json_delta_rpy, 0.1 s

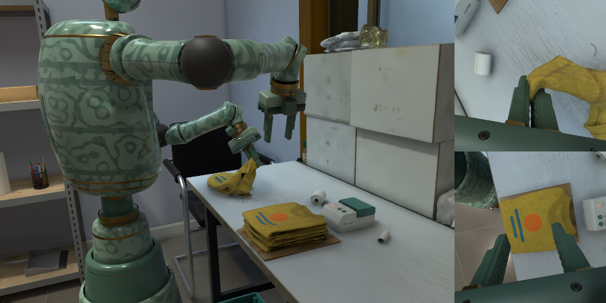R 405 -332 1036, 1 28 -96, 100 0 1, 51. L 477 -46 878, 24 -52 -82, -49 66 -56, 4. Base. Camera -53 -1160 1228, 34 91 -24, 93 -37 -6

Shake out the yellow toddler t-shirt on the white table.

{"right": {"position": {"x": 0.1, "y": -0.5, "z": -0.2}, "rotation": {"roll": -0.2, "pitch": -0.2, "yaw": 0.0}}, "left": {"position": {"x": 0.1, "y": -10.9, "z": -9.3}, "grip": 0.06}}
